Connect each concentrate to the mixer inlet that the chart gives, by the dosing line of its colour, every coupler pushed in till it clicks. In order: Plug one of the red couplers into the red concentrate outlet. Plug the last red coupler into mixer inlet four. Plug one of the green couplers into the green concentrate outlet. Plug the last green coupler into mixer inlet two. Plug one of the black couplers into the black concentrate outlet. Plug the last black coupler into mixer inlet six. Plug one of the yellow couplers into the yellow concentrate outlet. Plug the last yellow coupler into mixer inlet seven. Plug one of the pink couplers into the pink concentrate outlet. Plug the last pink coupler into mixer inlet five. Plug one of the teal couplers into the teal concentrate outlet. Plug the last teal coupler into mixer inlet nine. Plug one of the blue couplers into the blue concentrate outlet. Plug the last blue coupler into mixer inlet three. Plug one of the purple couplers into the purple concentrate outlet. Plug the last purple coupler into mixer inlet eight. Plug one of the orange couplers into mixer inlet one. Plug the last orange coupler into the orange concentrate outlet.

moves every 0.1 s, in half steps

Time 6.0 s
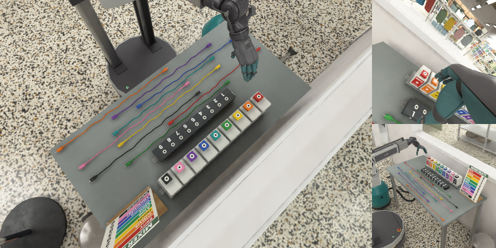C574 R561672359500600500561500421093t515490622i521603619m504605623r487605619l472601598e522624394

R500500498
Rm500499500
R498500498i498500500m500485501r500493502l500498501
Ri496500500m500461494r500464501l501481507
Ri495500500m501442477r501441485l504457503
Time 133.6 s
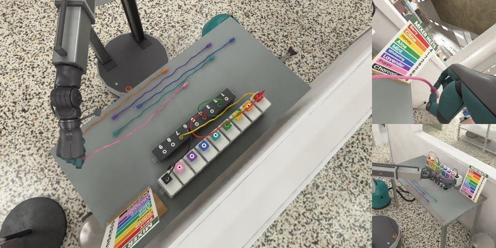C574 R414679265492589455515456411000t517536604i519559604m507532569r492529564l483531556e408646336

R610446506498524442500i503486491
R618460507498524440500
R622470507500522440500
R622480507502520440500
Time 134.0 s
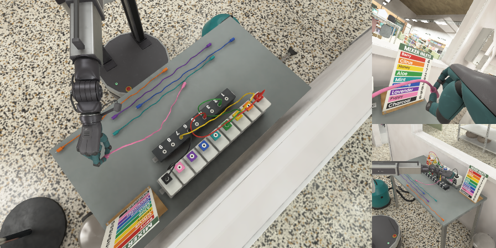C574 R439671267522586453481457412000t518536604i519559604m507532569r492529564l483531556e424640339

R626488507504520440500
R626494507506518442500
R628500508508516444500
R626508505508514448500
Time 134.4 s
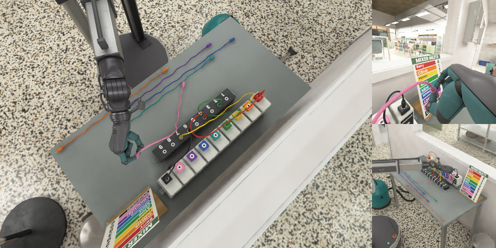C574 R467670268549573452455474415000t518536604i519559604m507532569r492529564l483531556e443641340

R622524501509514455500
R613542496511512461500
R587566492513512467500
R557584488514512475500
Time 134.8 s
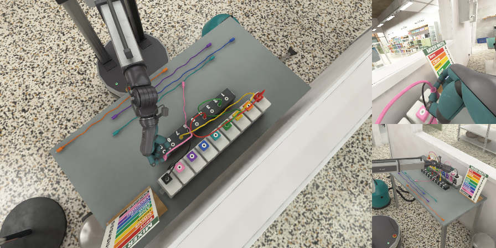C574 R488680267562562452443494418000t518536604i519559604m507532569r492529564l483531556e461649338

R531578488511508487500
R517562491506504494500
R506534496
R502510498502500500500t502511492i501490495
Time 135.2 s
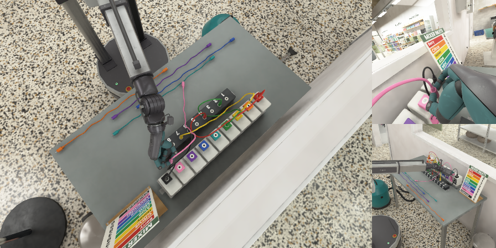C574 R491691265563561453440500420000t518536604i519559604m507532569r492529564l483531556e465659335

Rt502507495i501495498
hold
Ri501494497
hold
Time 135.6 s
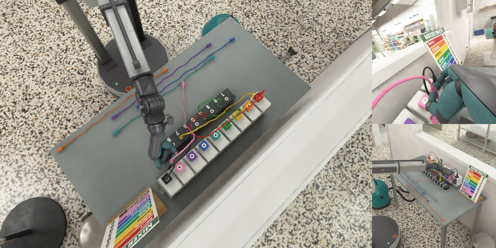C574 R491690265563562453440500420000t519536604i519560605m507532569r492529564l483531556e465659335

R500500498
R515502489
R534504478502500498500
R540510475
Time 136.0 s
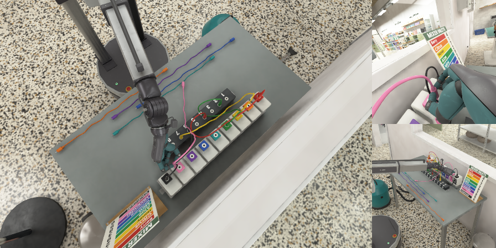C574 R494691263564562453441501420000t519535604i519560605m507532569r492529564l483531556e468659333

R536512479
R521510488
hold
Rt500507496i502491495
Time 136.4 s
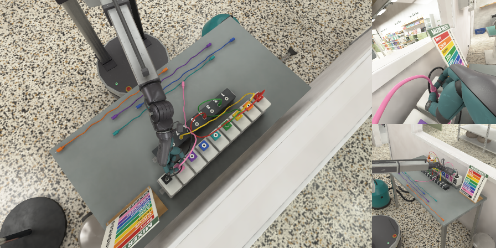C574 R499693260564561454440501420000t519535604i519560605m507532569r492529564l483531556e472661330

R500500500
hold
R502504498
R502508498
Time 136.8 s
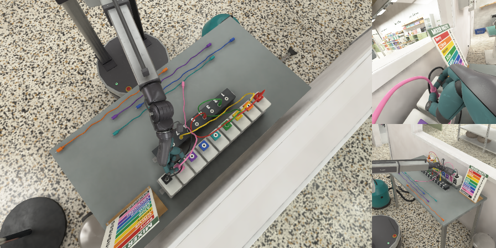C574 R499693260564561454440501420000t518535604i519560604m507532569r492529564l483531556e472661330

R502512498
R500512498
R500512498
R498512498
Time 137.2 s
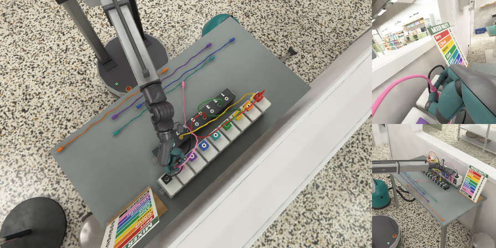C574 R500695260564561454441501420000t519535604i519559604m507532569r492529564l483531556e473663329

Rt500510495i502489494
R500510498t499512494i502488493
R500508498t499513492i502487492
Rt499515491i501486491
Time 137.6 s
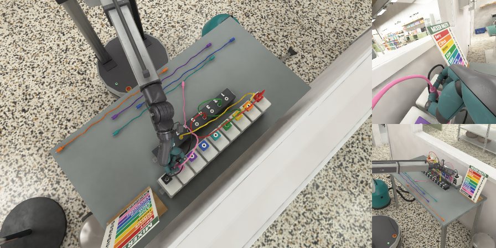C574 R500695260564561454441501420000t519535604i520559603m507532569r492529564l483531556e473663329

Rt500517490i502485490
hold
Ri503485491
R500508496t501520487i504483488
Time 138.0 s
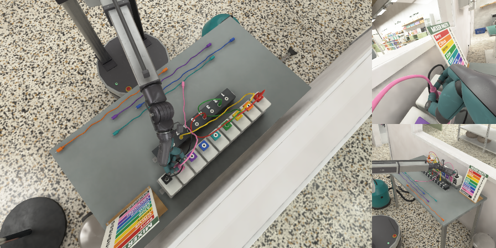C574 R500695260564561454441501420000t520535604i519558603m507532569r492529564l483531556e473663329

R498512496t501521486i504482487
R498516494
R498518494
R500520496
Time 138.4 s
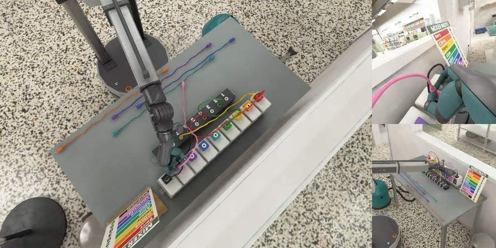C574 R499696260564561454441501420000t521535604i519557602m507532569r492529564l483531556e472664329

R500522496
hold
R500514496
hold
hold
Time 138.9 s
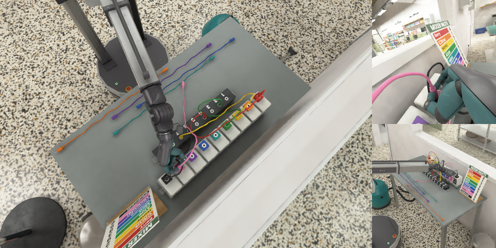C574 R499697260564561453441501420000t522535604i520557602m507532569r492529564l483531556e472665329

R500510498t499520487i503484489m500500501r500500499
R500506500t499513492i502490495m500500503r500500503l500501504
R500504500t497502498i499502501m500502511r499502510l500500507
R500502498t496495501i498508503m500502513r499501509l500500511
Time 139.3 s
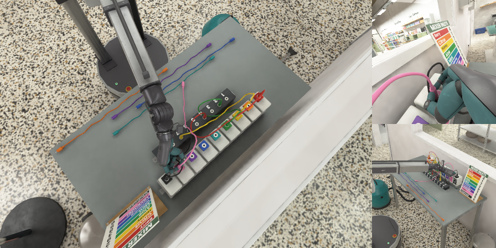C574 R499697260564561454441501420000t522535605i519558602m507532571r492529566l483532558e472665329

Rt496493501i498509503m499503513l500501510
R498500500t496492502i499508503r500501503l499501507
R489486507t497494500i500503501r500501503l499501505
R477468516t497496499m500501502r500501503l500501502
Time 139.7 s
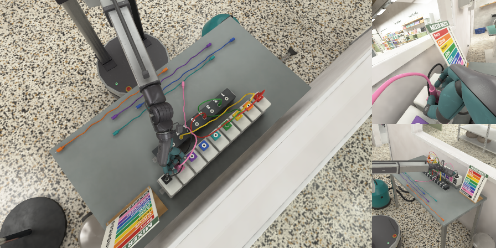C574 R498696261564561454440501420008t518528605i518567606m506535586r492531576l482532568e472664330

R464444523500500502500l500501502
R456424531500498506500t501501499
R453404537499494512500t502502500
R457396545499488518500
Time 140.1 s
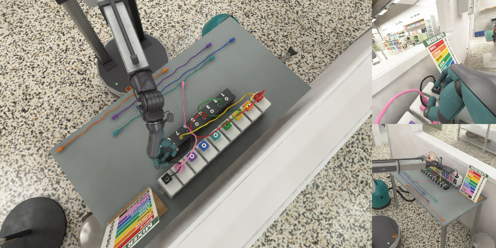C574 R490681267562564454442498419009t517527604i518567606m506536587r491531578l482533570e464650337

R475416570504480526500
R493448598510470531500t500501500
R509480617514462533500
R517500620515456535500
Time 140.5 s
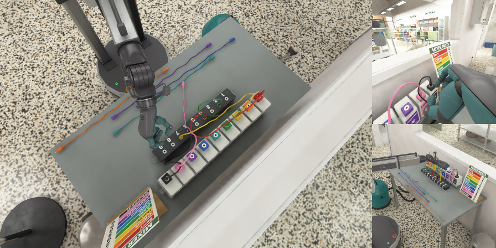C574 R487670283556576466456493411008t518529604i518567606m506536587r491531578l482533570e459635351

R522512614517450535500
R524518606518446531500
R525522598516442527500
R525524594516440525500
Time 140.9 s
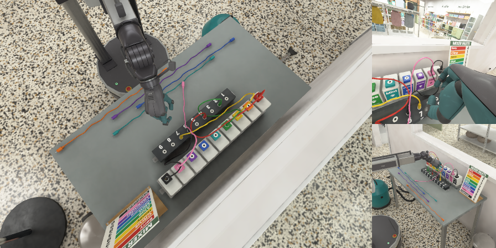C574 R491673310541591496496498400008t518529604i518567606m506536587r491531578l482533570e458631362

R523524590514438521500
R524526588513438517500
R524528584511438513500
R524532582509436511500
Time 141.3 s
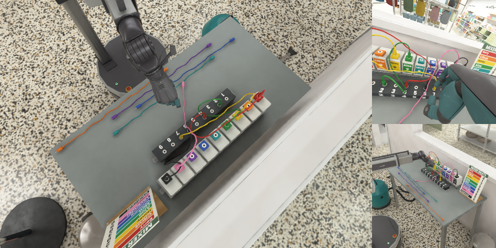C574 R495678327527595516533506406008t518529604i518567606m506536587r491531578l482533570e458631367

R520536580510436507500
R520542578510436503500
R520548576510436499500
R519556574510436497500
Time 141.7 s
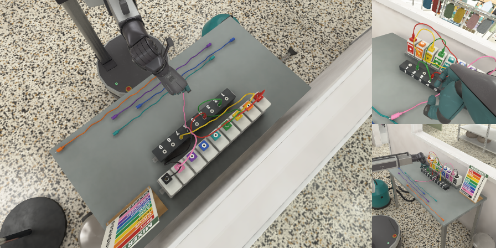C574 R499687346511594531574513434008t518529604i518567606m506536587r491531578l482533570e460637369

R517570567511436493500
R516584557513438489500
R513606539515440485500
R508620523517446483500
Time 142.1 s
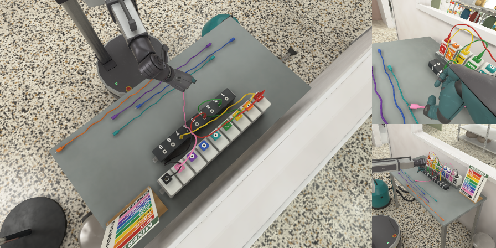C574 R502703359501591541596510474008t518529604i518567606m506536587r491531578l482533570e463653364

R503620508517456481500
R502614502517466483500
R500590498513480489500
R500568498506490494500
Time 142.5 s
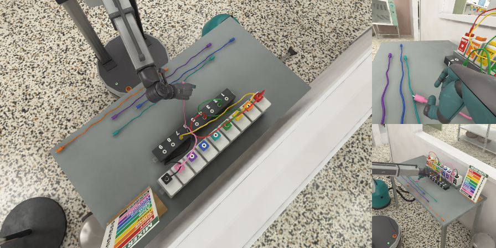C574 R503726361500586551600500499008t518529604i518567606m506536587r491531578l482533570e465677354

R500536498
R500512498
hold
hold
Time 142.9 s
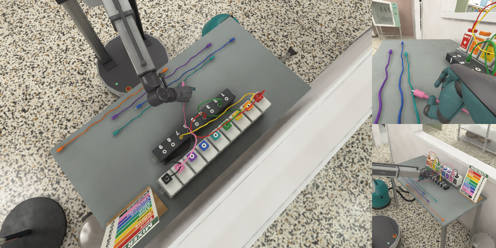C574 R502730361500586551600500501008t518529604i518567606m506536587r491531578l482533570e465681353

R498502522
R497506540500502500500
R497516540
R498526524
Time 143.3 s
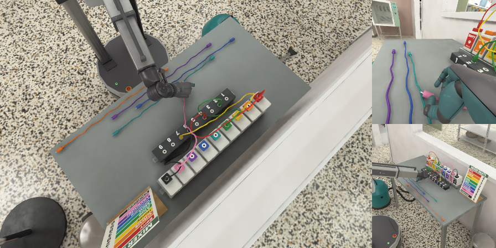C574 R502732367500586551600500500008t518529604i518567606m506536587r491531578l482533570e464682359

R499528510
R500522502
R500516500
R500512498
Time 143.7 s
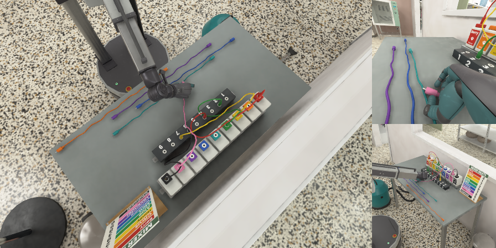C574 R502737368501586551600500500008t518529604i518567606m506536587r491531578l482533570e464686360

hold
R500506500t500501500i500498499
Rt499504500i500495499
hold
Rt499504500i500495499
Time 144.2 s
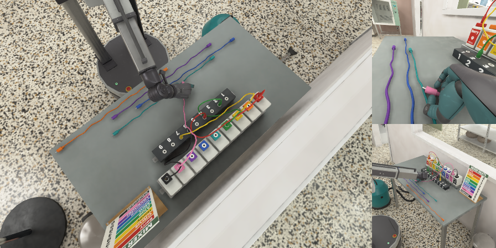C574 R502737368500586551600500500005t518530604i518564605m506536587r491531578l482533570e464687360

Rt499502500i501495499
Rt499499500i501495499
Ri501495499
Ri500496499
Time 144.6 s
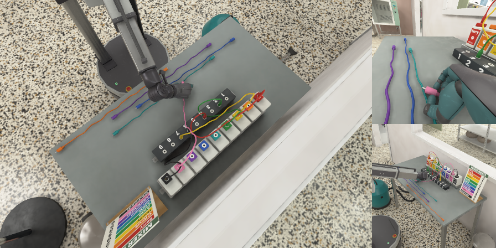C574 R502737368500586551600500500002t518530604i519558604m506536587r491531578l482533570e464687360

R502504500502500500500i500496499
Rt500507498i501495497m500500499r500500498l501499499
Rt500513495i502490494m500498496r500499496l501499497
R500504500t501519491i503486490l502499496
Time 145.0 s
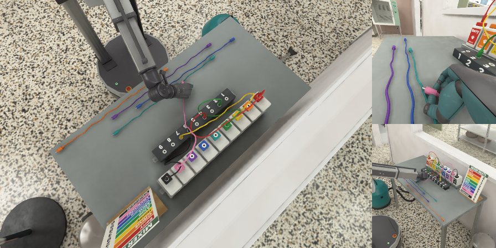C574 R502737368499586552600501500000t519531604i520556603m506536585r491531577l482532569e464687360

Rt500518491m500498496r500499496l502499496
Rt500518490i502485489m500498496r500499496l502500496
Ri503485489m500498496r500499496l501499496
Rm500499496r500499496l501499496
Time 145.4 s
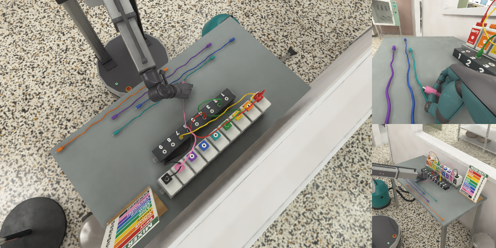C574 R502737368500586552600500500000t519533606i520556603m506533580r492530573l484531563e464687360

Rm500499496r500499496l501499496
Rt500518488m501499496r500499496
Rm501499496r500499496l500500498
Rm500499496r500499496l500500498
hold
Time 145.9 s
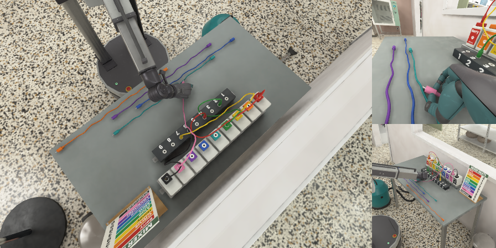C574 R502737368500586552600500500000t519534606i519556603m507531574r492528567l483530558e464687360

Rm500500497r500500496l500501499
hold
R502500498
R502480498498500498500m500501498r500501498
R502454496494500496500
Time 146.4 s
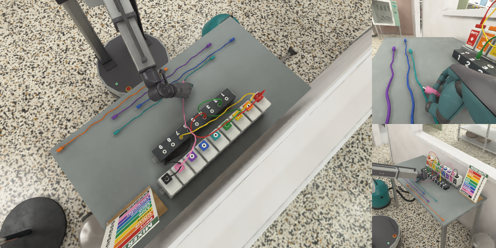C574 R502734368501586551600500500000t518534606i519556603m507532571r492528565l483531557e464686360

R501426486477496484500
R504414472460490475500
R507418460450488470500
R510432451446488470500
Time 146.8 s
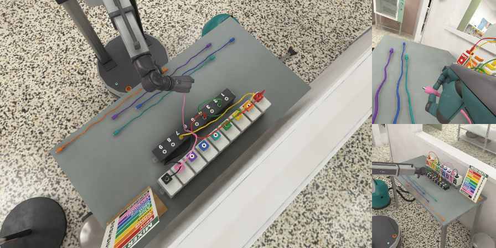C574 R504718361514596525598484509000t518534606i519556603m507532570r492529565l483531557e461670364

R510448445444486472500
R510458441442486474500
R513468435440488477500
R515474431437488481500
